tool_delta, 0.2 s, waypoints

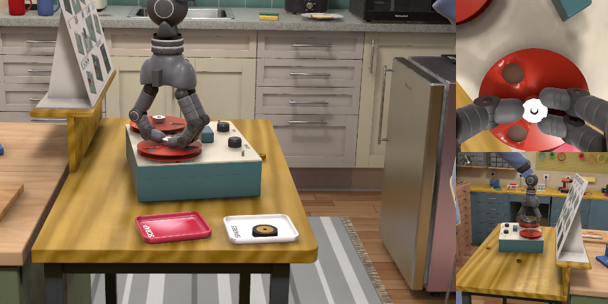R -107 413 1410, 1 100 0, 92 0 -40, 14, tips 0 -20 158, 15 17 159, -15 17 159. Base. Camera 512, 1 29 96, 100 -2 0

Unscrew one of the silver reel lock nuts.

R498500499501500401487t500507497i500495498m500496498 B500500500
